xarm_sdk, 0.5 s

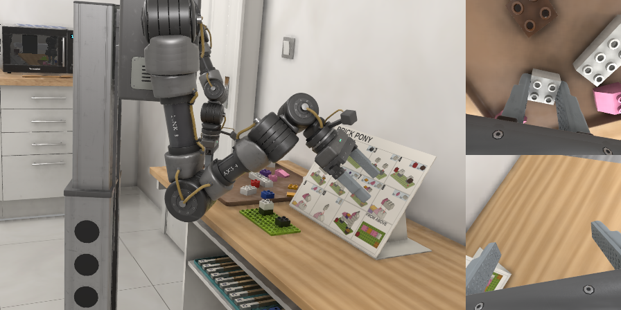R 502 -346 252, 75 -22 -63, -42 -89 -19, 110. L 207 525 23, -1 1 -100, -21 -98 -1, 30. Base. Camera 112 -1443 566, 9 97 -24, 99 -7 7
right.set_servo_cartesian([501.9, -345.7, 251.6, -163.2, -49.1, -38.5])
right.set_gripper_position(850)
left.set_servo_cartesian([206.9, 525.3, 22.9, -179.7, 0.4, -12.4])
left.set_gripper_position(235)
base.move(0.0, 0.0, 0.0)

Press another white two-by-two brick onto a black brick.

right.set_servo_cartesian([501.9, -345.9, 251.6, -163.2, -49.1, -38.5])
left.set_servo_cartesian([222.0, 487.8, 74.2, -179.8, 0.3, -16.6])
left.set_gripper_position(1)
